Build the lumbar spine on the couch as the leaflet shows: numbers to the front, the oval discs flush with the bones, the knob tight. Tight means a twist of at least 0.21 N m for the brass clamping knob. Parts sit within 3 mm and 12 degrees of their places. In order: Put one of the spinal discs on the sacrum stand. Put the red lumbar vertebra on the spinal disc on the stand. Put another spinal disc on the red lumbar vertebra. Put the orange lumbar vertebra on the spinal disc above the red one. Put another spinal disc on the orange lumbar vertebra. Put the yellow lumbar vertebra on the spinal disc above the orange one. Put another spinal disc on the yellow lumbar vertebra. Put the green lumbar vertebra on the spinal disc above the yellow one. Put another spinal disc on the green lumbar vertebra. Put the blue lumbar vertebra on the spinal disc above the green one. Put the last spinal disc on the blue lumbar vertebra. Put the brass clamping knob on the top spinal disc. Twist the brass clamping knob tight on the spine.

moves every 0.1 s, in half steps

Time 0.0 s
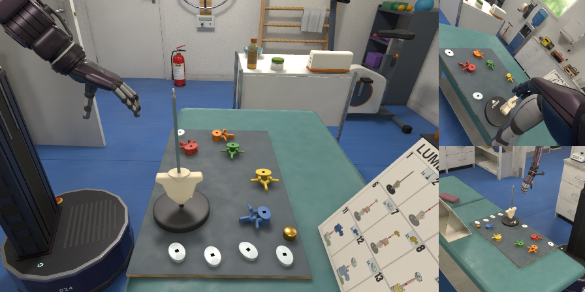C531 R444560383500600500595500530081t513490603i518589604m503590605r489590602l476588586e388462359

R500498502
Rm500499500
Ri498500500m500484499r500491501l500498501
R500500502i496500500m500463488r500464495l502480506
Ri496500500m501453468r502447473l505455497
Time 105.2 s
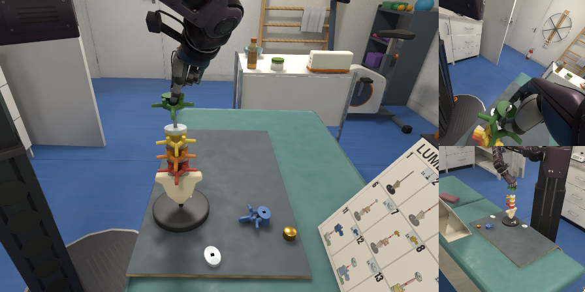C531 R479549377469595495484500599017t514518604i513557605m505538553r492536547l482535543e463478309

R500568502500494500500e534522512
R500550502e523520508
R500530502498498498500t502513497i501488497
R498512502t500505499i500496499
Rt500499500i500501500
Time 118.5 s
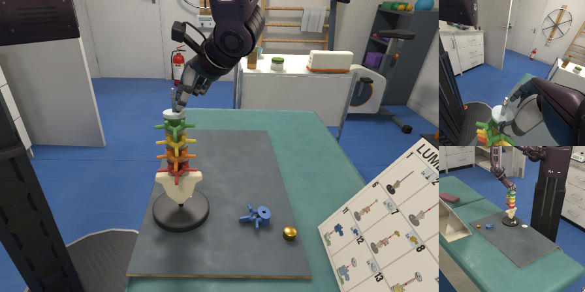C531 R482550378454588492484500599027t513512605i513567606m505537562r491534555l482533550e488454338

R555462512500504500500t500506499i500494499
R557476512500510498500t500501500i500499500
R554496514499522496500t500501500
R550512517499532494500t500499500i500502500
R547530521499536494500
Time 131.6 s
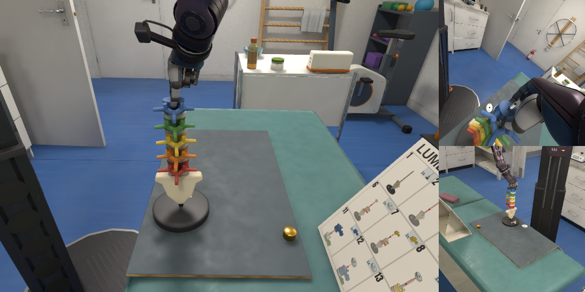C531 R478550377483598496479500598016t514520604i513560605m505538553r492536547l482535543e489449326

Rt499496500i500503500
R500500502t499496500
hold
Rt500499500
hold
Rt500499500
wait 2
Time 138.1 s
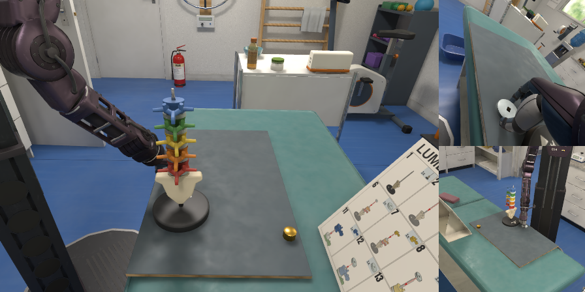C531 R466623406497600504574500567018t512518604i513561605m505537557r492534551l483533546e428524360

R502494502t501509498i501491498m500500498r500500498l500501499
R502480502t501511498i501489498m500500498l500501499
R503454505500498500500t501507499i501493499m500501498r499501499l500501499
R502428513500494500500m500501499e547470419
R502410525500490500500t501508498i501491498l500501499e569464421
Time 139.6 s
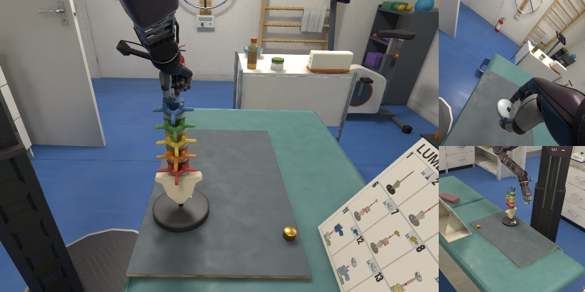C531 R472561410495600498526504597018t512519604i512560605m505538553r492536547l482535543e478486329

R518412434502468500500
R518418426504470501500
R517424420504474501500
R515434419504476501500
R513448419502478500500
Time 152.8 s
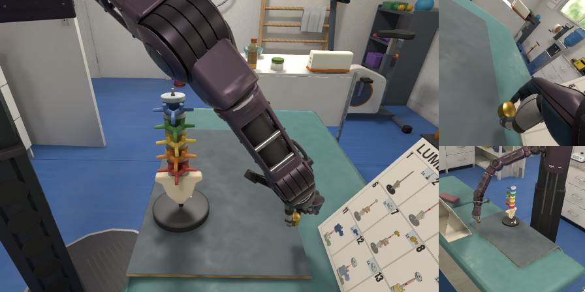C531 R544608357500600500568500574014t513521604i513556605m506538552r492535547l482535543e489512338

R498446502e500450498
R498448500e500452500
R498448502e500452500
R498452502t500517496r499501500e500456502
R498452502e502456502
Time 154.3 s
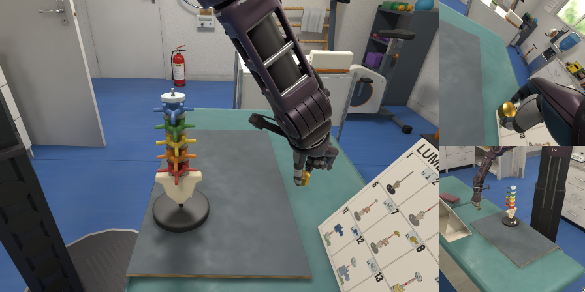C531 R544581357500600500568500574014t512520605i513556605m506538552r491536547l482535543e489485339

hold
B501501500
B506507503
B514519507
B523531510
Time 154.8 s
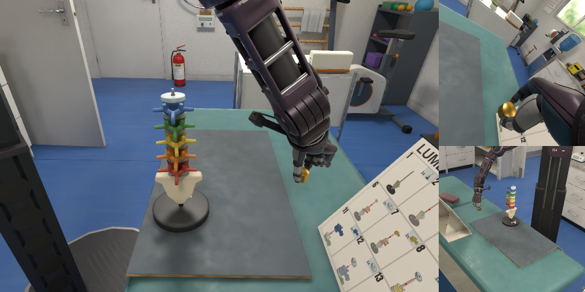C531 R544581362500600501567499574014t512520605i513556605m506538552r491536547l482535543e489484344

B529539513
B534545516
B535546516
B532544515
B527537513
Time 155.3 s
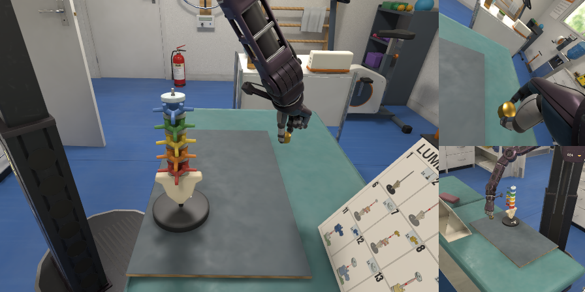C531 R543581401500600500563500578014t512520605i513556605m506538552r491536547l482535543e489484378

B521527510
B512516505
hold
R499498494
hold
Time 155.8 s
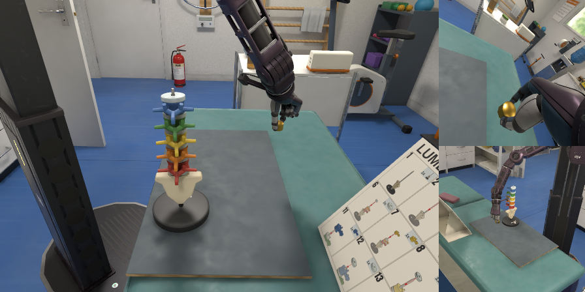C531 R542581412500600500561500579014t512520605i513556605m506538552r491536547l482535543e489485390

Rt502518495i502484495
hold
hold
hold
hold
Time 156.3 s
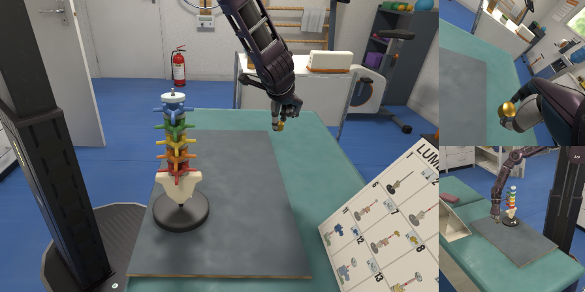C531 R542581413500600500561500579014t512520605i512556605m506538552r491536547l482535543e489484390

hold
hold
R496490501500496500500
R494480501500490500500
R485468495500480500500
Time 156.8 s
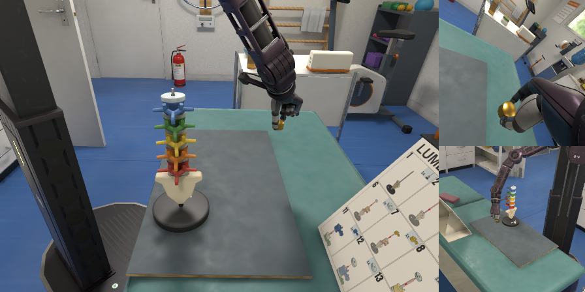C531 R541579412500600500559500581014t512520605i512556605m506538552r491536547l482535543e489483389

R476460489500470500500
R462458483500464500500
R453458477500464500500
R448460474500464500500
R444462471502462500500
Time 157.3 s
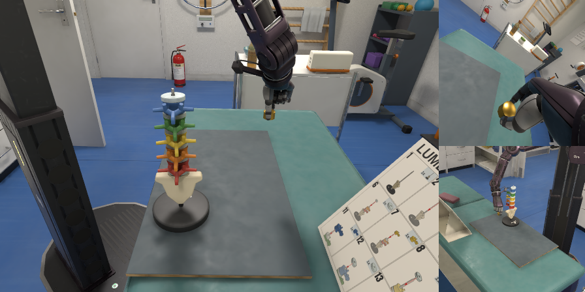C531 R532569407501600500533500594014t512521605i512556605m506538552r491536547l482535543e489471381

R440464471502462500500
R440464471502462500500
R440464471500462500500
R440466471500462500500
R441466469500462502500
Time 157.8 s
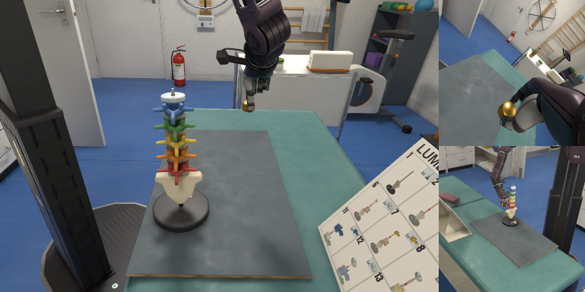C531 R518560399501600501499499600014t512521605i512556605m506538552r491536547l482535543e487459375

R443466469500464502500
R444464471500462502500
R444464471500462502500
R446464472500462502500
R446466472500462500500
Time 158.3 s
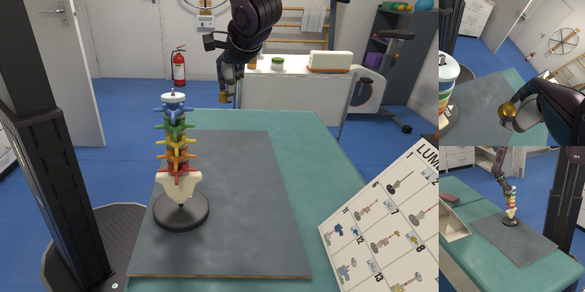C531 R503552391500600501467499594014t512521605i512556605m506538552r491536547l482535543e486448373

R448466474500462500500
R450466475500464502500
R452466475500464502500
R452466475500462502500
R452466475498462500500
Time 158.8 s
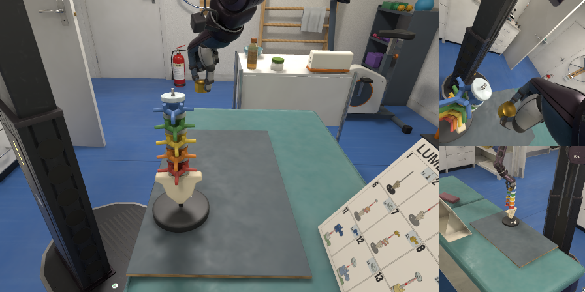C531 R491543384500600501437499578014t512521605i512556605m506538552r491536547l482535543e485438373

R454468475498464500500
R455470478498464500500
R457474480500466502500
R464484483500476502500
R476492489500486502500
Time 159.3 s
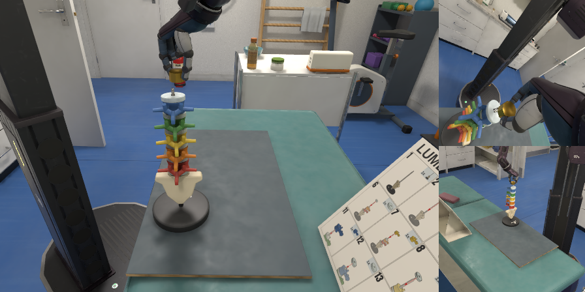C531 R480537378500600500417500556014t512521605i512556605m506538552r491536547l482535543e484429374

R487496496500492500500
hold
hold
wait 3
R501500504
hold
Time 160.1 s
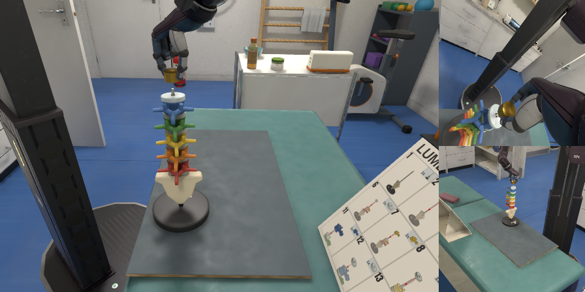C531 R478536377500600500416500554014t512521605i512556605m506538552r491536547l482535543e484429374

R500500502498500500500
hold
hold
hold
R497506504
R497516506
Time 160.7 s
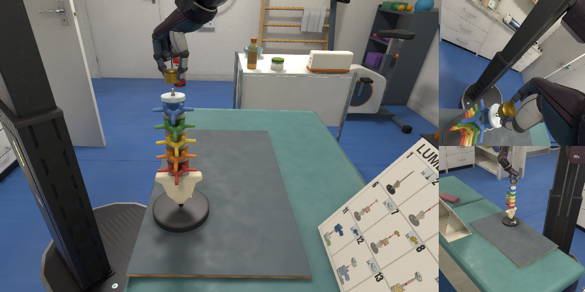C531 R478537377500600500416500554014t512521605i512556605m506538552r491536547l482535543e484429375

R497522506
R497520504
R497518504
R497516504500502500500
R500508502500516500500
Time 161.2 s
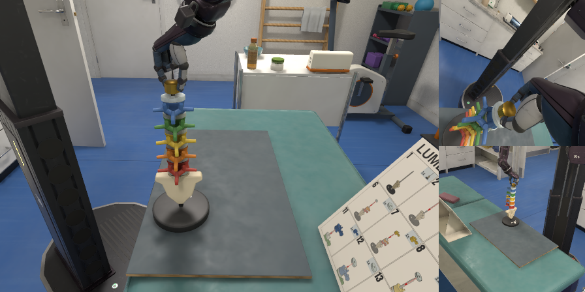C531 R478542377500600500416500554014t512521605i512556605m506538552r491536547l482535543e485434374

R500502502500530500500
R500498502500538500500
R500498502500540500500
R500498502500540500500
R499498504500540500500
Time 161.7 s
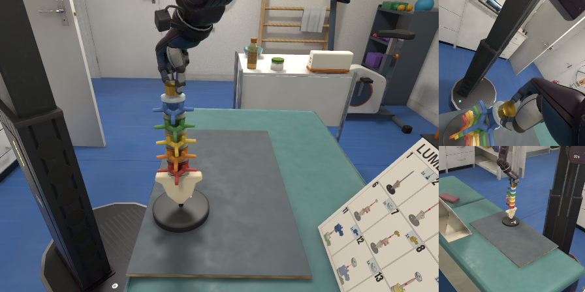C531 R478543377500600500437500577014t512521605i512556605m506538552r491536547l482535543e484435372

R499498504500540498500
R499498504500540498500
R499498504500540500500
R499498504500540500500
R499498504500540500500
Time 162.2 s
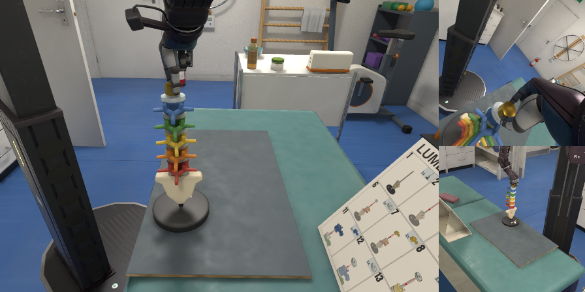C531 R478543377500600500468500595014t512521605i512556605m506538552r491536547l482535543e482435370

R499498504500540500500
R499498504500540500500e486500487
R499498504500540500500
R499498504500540500500
R499498504500540500500
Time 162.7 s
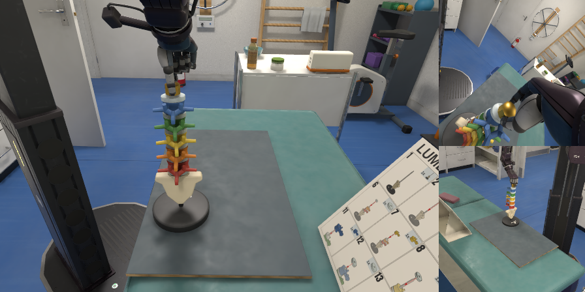C531 R478543377500600500504500600014t511521605i512556605m506538552r491536547l482535543e479435368

R501498504498540500500
R501498504498540500500
R501498504500540500500
R499498504500538500500
R499498504500540500500
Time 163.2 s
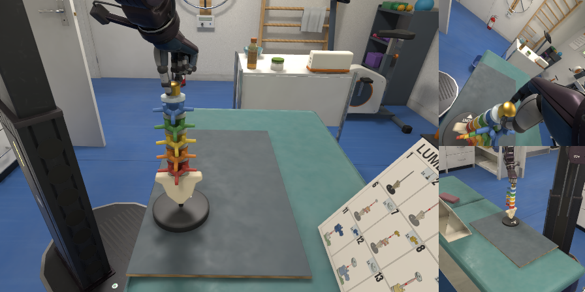C531 R479543377500600500538500592014t512520605i512556605m506538552r491536547l482535543e476434366

R501498504500540500500
R501498504500540498500
R501498504500540498500
R501498504500540500500e500504500
R501498504500538500500e513506508
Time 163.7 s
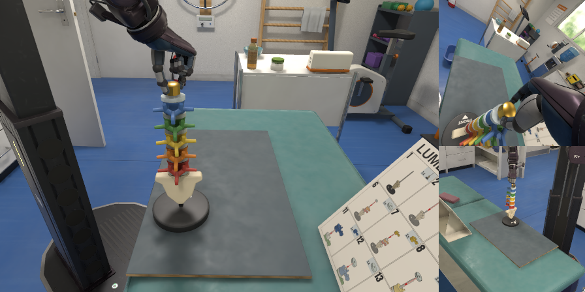C531 R479543377500600500569500573014t512520605i512556605m506538552r491536547l482535543e474434364

R501498504498538500500e516508511
R501498504498536500500
R501498504500524500500e509506506
R499498504500510500500
hold
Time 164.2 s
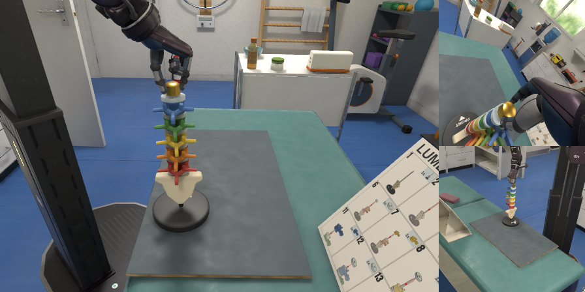C531 R479543377500600500584500554014t512520605i512556605m506538552r491536547l482535543e477436366

hold
Rt504518495i502488497
Rt503514497i502491498m500499503
Rt502499501i501505501m499497518r500500501
Rt501484502i502521502m498512543r500499504l501499502
Rt500475500i505530499m499541548r501497504
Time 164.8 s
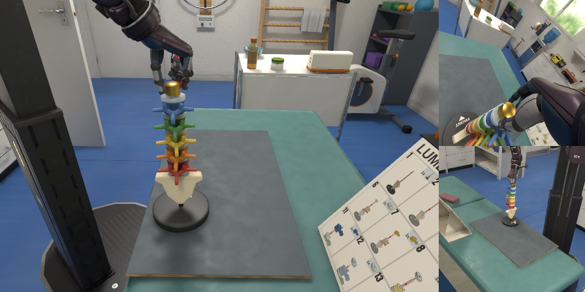C531 R479543377500600500584500554030t513512607i514570608m504539585r491535549l482535544e477435366

Rt500474497i506521498m500550533r500499503l500499504
Rt500483497i505513497m500546516r500498503l500499502
Rm501544509r500499503
Rm501546505l500500501
Rm501549503
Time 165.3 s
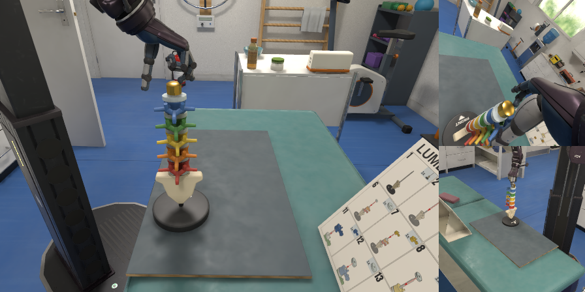C531 R478540376501600500584499554071t513490603i520589604m505559598r492533554l482534547e476433366

R511520508m501552501r500501501l500500501
Rm501548500l500500501
Rm500546499r500501501l500500501
Rm500543498r500500501l500500501
hold
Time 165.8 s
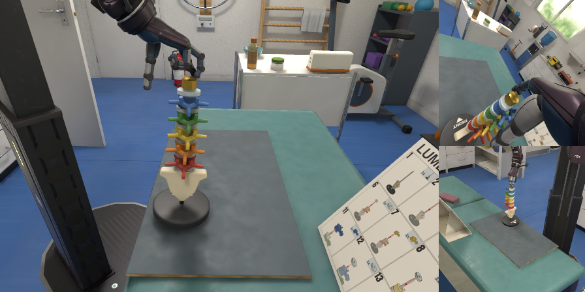C531 R479541377503600501584497554081t513490603i520590604m506603599r492534555l482534549e476434366

Rm499521499l501499501
Rm500487507l501499501
Rm500480509
R491494502500494500500t500511501i500494501m500475507
R497498504500470500500t500516501i500488501m500479502
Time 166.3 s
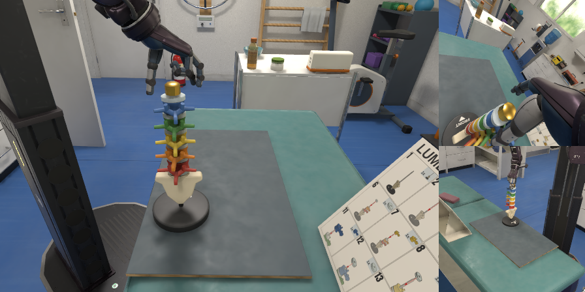C531 R479543377500600500582500557078t513496604i520585605m505588605r492533555l482533550e477436366

R502500502500442500500i500487500
R504500503500416500500t500511500i500489500m500488500
R502500502500400500500t500507500i500489500m500488500
R499500504500394502500t500508500i500495500m500488500
R497500504500394502500i500496500m500495500
